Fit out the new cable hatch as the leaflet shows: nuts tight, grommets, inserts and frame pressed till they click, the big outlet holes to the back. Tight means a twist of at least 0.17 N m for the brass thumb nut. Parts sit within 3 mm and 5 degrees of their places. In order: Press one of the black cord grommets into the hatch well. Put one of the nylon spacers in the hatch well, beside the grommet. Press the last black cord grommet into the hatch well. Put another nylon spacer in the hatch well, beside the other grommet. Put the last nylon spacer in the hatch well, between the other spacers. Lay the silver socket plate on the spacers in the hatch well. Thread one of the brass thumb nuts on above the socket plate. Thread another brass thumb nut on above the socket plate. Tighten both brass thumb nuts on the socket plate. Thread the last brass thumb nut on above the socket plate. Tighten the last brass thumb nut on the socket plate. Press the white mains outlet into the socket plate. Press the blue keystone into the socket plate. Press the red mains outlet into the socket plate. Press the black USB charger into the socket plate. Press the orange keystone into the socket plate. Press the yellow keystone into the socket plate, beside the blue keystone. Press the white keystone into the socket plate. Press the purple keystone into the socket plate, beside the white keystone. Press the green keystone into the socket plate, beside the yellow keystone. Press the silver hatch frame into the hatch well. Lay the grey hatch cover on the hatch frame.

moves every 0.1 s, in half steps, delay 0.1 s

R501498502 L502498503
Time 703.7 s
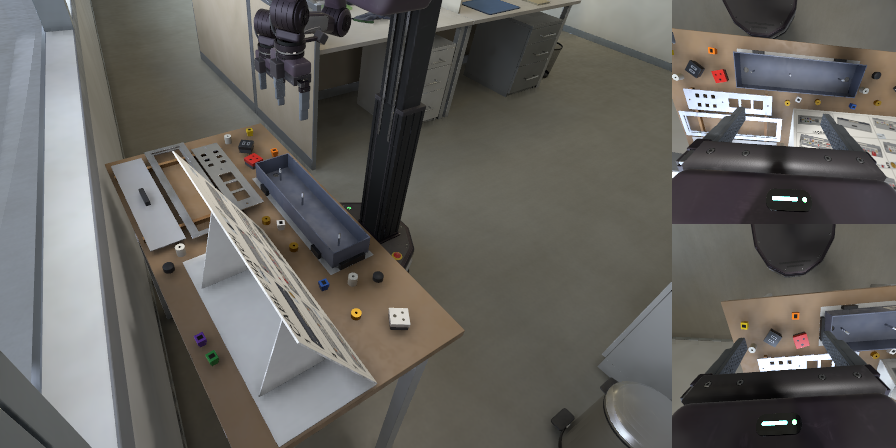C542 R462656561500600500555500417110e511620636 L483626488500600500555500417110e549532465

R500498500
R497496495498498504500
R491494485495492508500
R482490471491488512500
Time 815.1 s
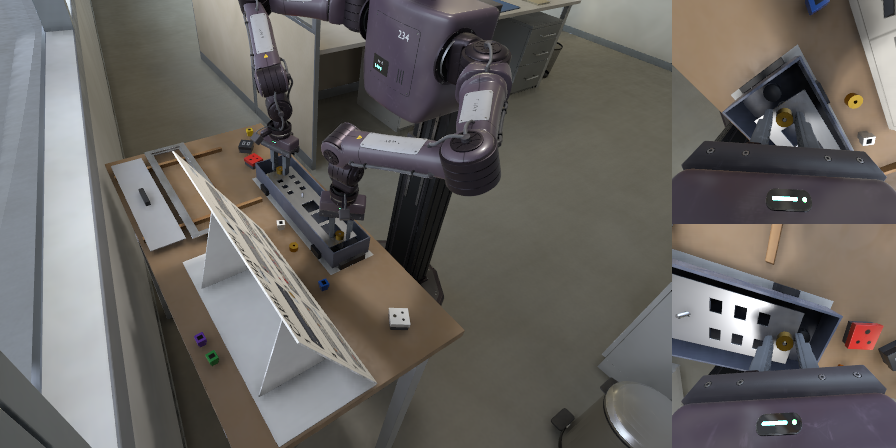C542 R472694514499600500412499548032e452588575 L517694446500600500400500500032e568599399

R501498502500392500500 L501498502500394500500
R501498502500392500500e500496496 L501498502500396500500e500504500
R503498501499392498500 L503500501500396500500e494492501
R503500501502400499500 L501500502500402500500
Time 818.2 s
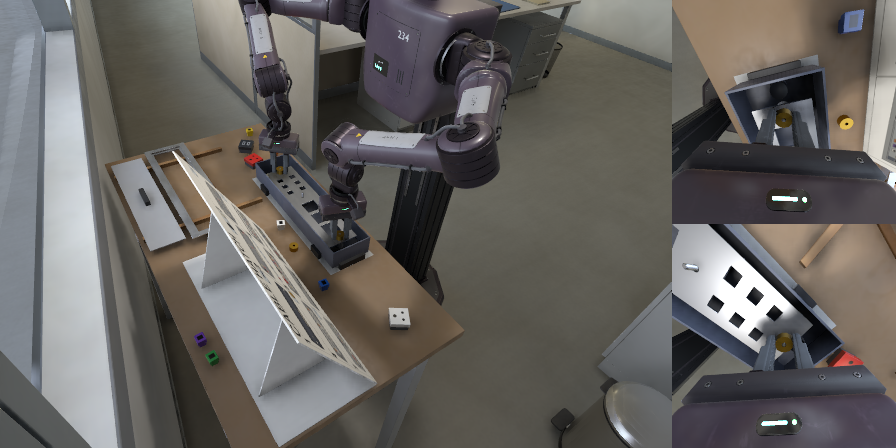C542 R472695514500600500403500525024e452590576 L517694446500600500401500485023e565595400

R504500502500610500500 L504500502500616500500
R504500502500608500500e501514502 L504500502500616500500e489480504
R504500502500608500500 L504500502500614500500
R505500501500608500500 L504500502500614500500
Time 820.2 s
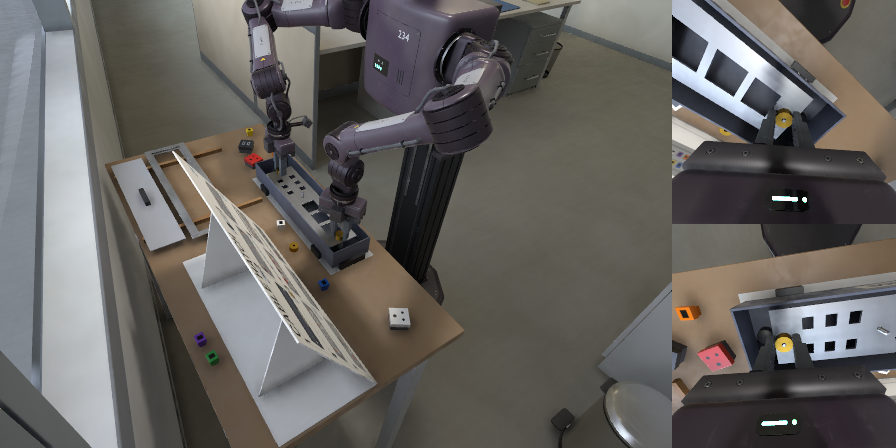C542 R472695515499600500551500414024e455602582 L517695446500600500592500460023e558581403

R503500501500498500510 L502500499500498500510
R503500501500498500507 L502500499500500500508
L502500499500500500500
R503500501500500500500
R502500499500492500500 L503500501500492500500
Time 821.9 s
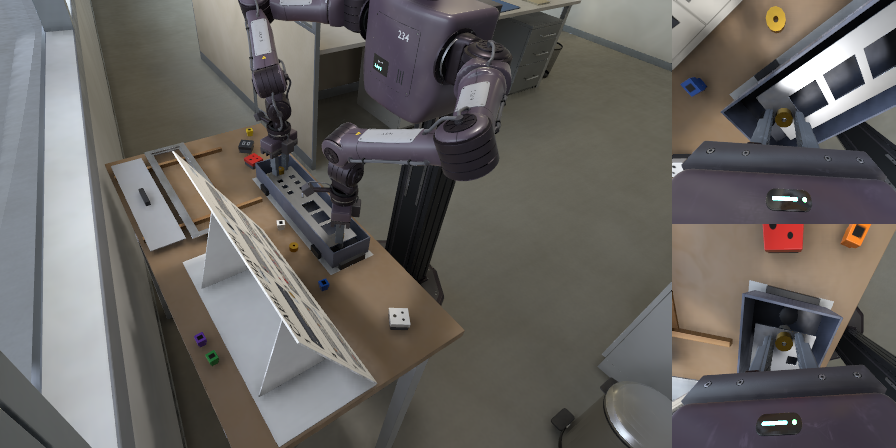C542 R472695514500600500544500590031e453594578 L517695446500600501489499599031e565593400

R500498500500390500500 L501500502500394500500
R501498502500390500500 L500500500499392498500
R503500501500390500500 L503500501499392498500
R503498501500390500500e496480486 L503498501500394500500e506510499
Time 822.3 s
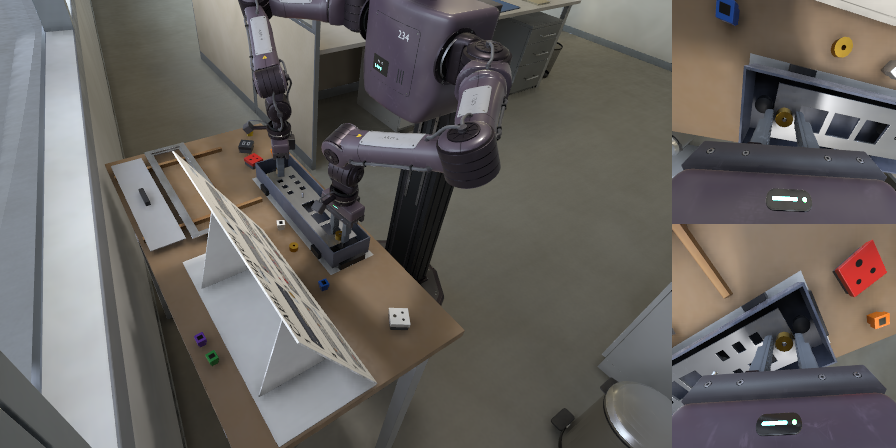C542 R472695514500600500462500593031e452591577 L517695446500600500420500559031e566597399

R501498502500390500500 L503498501500394500500
R501498502500390500500 L501498502500392500500
R503500501500390500500 L501500502500392500500
R503498501500390500500 L501500502500392500500e499510503
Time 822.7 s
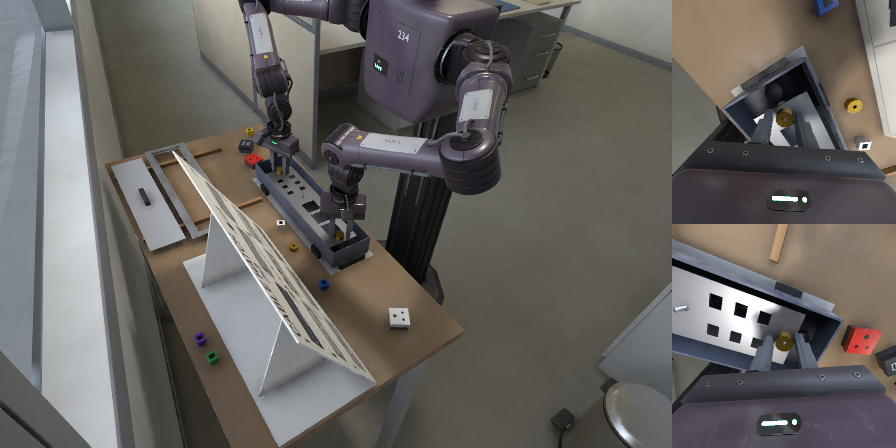C542 R472695515500600500410500543031e452588575 L517695446500600501400500492031e568599399

R501498502500390500500e500496496 L503498501499394498500e491490501
R500498500500388500500 L503498501500394500500
R501500502502388499500e500500496 L501498502500392500500
R503500501502398499500e500506500 L503500501500400500500e495502503
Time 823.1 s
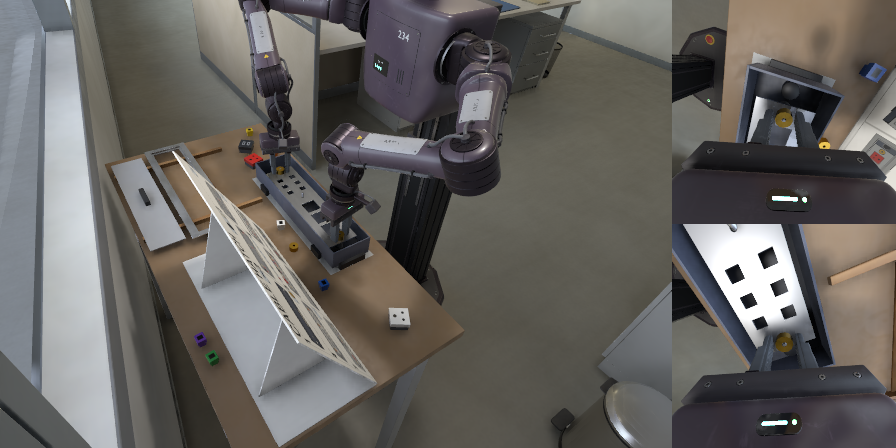C542 R472695514499600500408499460031e452586574 L517695446500600500438500422031e568599399

R503498501500438500500 L503500501500438500500
R501498502500478500500
L501500502
L500498500500500500500
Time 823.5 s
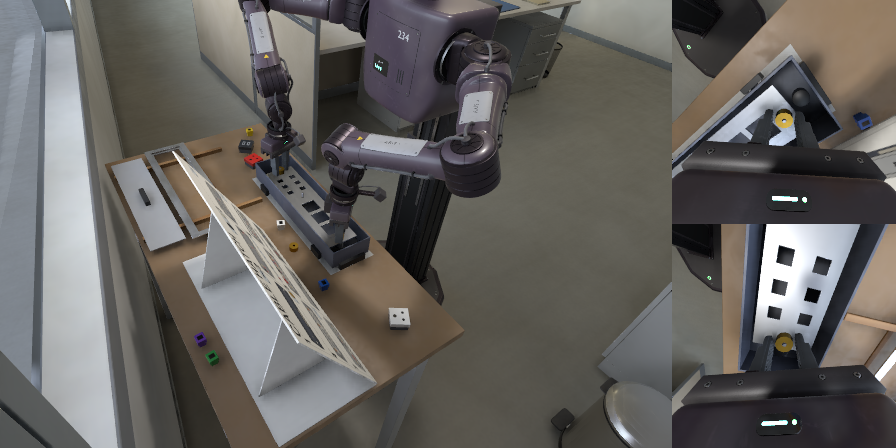C542 R472695514500600500438500421031e452586574 L517695446500600500482500402031e568600399

hold
R503500501500500500487 L503498501500500500487
hold
hold
hold
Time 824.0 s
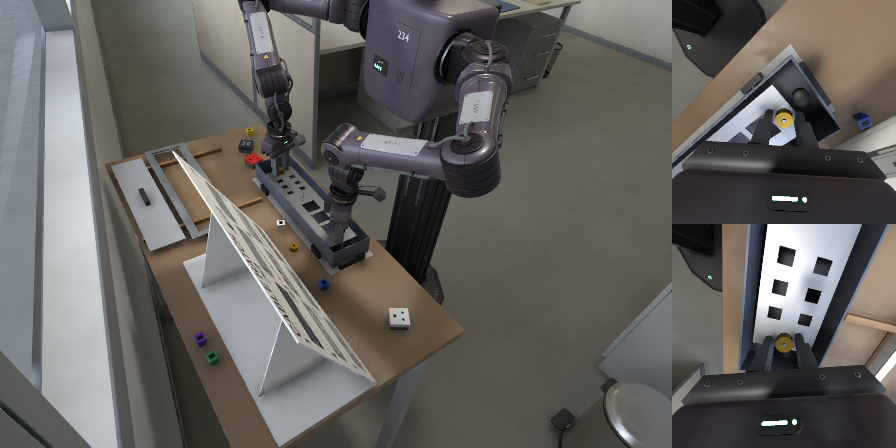C542 R472695514500600500438500421031e452586574 L517695446500600500482500402031e568600399

hold
R501498502
R501498502500508500500 L501500502500508500500
R501500502498548501494 L501500502500546500493
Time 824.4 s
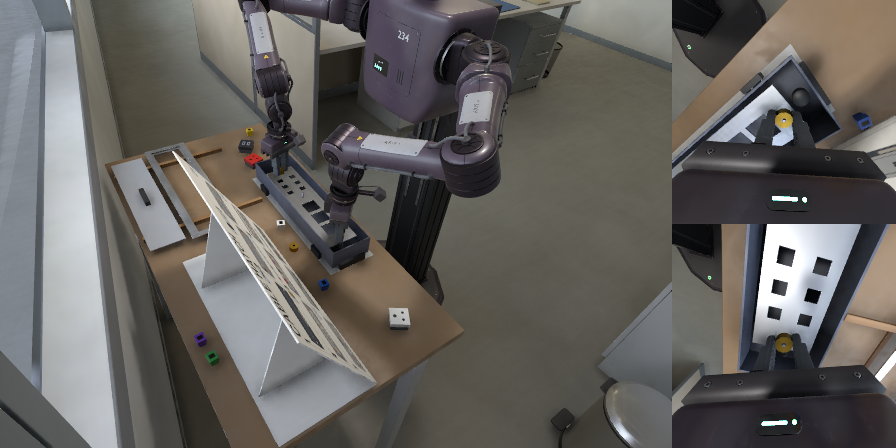C542 R472695514500600500438500421023e452586574 L517695446500600500482500402024e568600399

R501500502498588501500 L501502502500586500504
R501500502500606500500 L501502502500602500500e488480500
R501500502500610500500 L501502502500606500500
R501500502500610500500 L501502502500608500500
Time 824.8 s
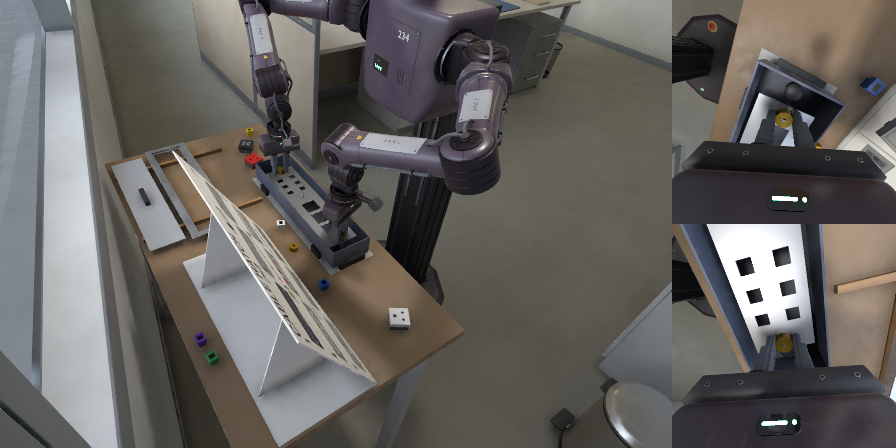C542 R472695514500600500406500466023e452589576 L517695446500600500434500425024e567597399

R504500502498610501500e501512506 L501502502500606500500
R504500502498610501500 L501502502500606500500
R504500502500608500500 L502502503501606502500
R504500502500610500500 L502502503501606502500e491480501
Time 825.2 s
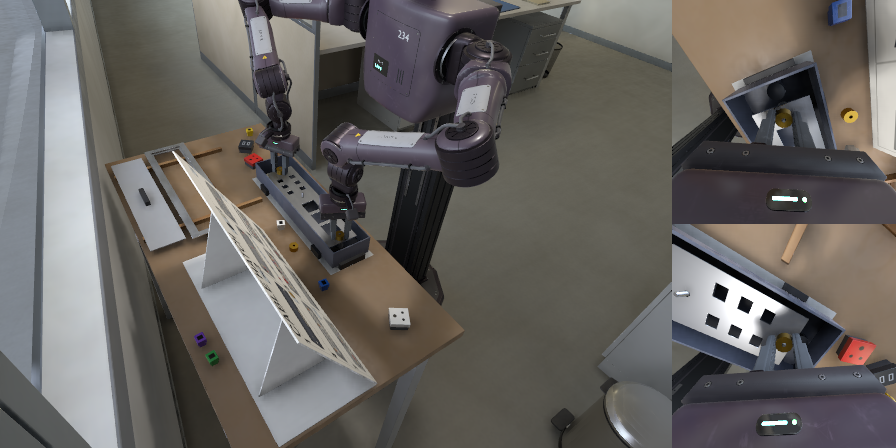C542 R472695514499600499412500548023e453593578 L517695446500600500400500497024e565594400

R504500502500610500500 L504502502500606500500
R504500502500610500500 L504502502500606500500
R503500501500610500500 L504502502500606500500
R503500501500610500500e500510500 L504502502500608500500e488480503
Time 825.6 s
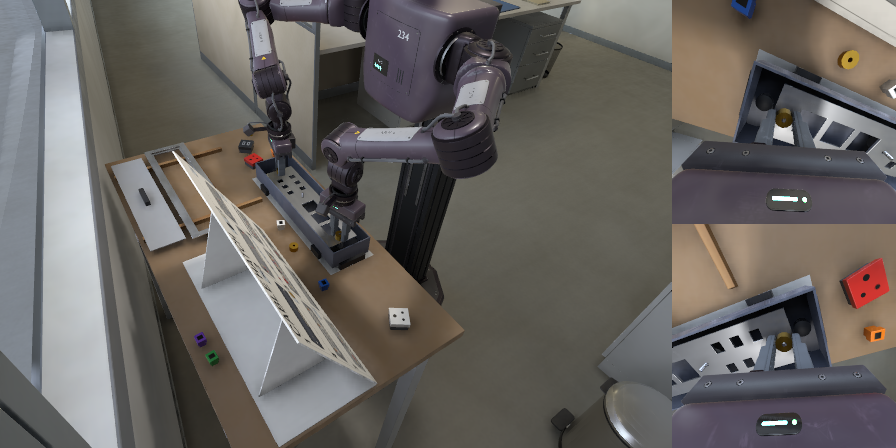C542 R472695514499600500477500597023e453597579 L517695446500600500429500571024e563590400

R503500501500610500500 L504502502500608500500
R503500501500608500500 L504502502500606500500
R503500501500610500500 L504502502500606500500
R503500501498610501500e503510501 L504502500500606500500e496494500
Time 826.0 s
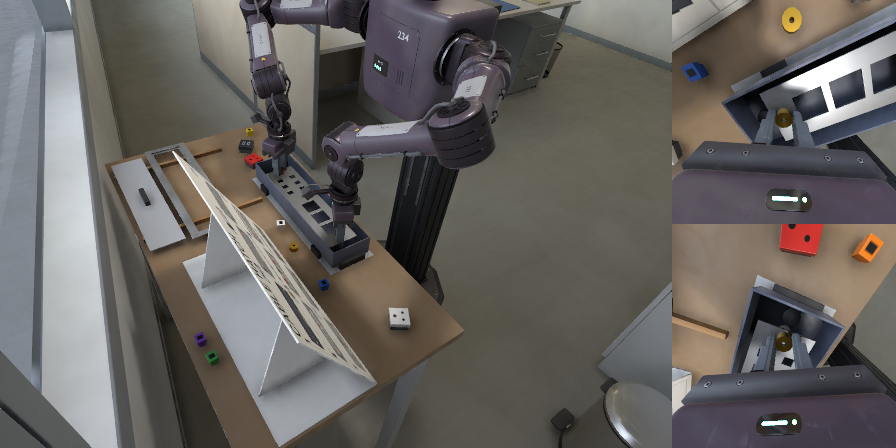C542 R472695514500600500557500582023e454599580 L517695446500600500503500600024e560586401

R503500501498610501500 L504502500500606500500
R503500501500610500500e500500496 L504502500500606500500e495496503
R503500501500610500500e498494492 L504502500500608500500e500506500
R503500501500610500500 L503500501500606500504
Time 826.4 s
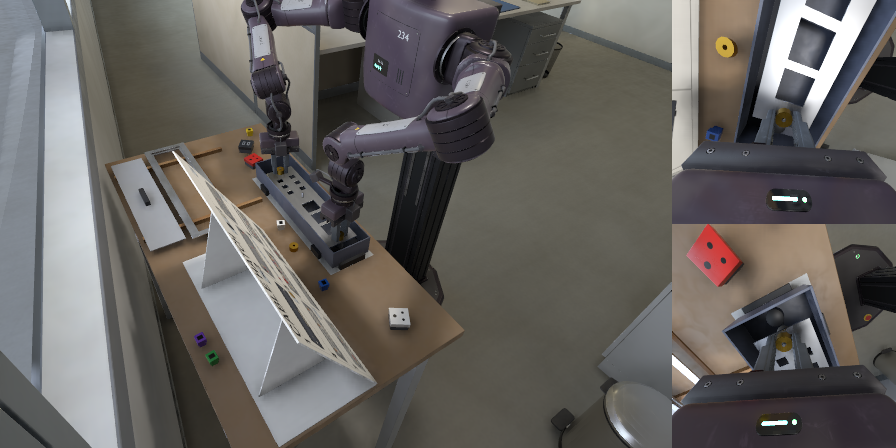C542 R472695514500600500599500511023e454601581 L517695446500600500575500566023e560584401

R503500501500602500500 L503500501500598500500e502508499
R503500501500564500500 L503500501500562500500
R503500501500524500500 L503500501500522500500
hold
